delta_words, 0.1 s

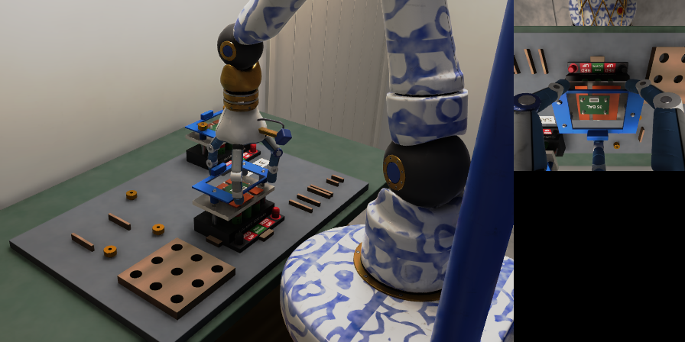R -19 511 884, 2 100 -1, -93 1 -38, 103, tips 0 -57 147, 47 24 147, -61 33 147. Base. Camera 630, 1 48 88, 100 -2 0

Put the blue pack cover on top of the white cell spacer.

R down 5 tipaway 0 close 15t500507500i489497499m518490502 B500500500
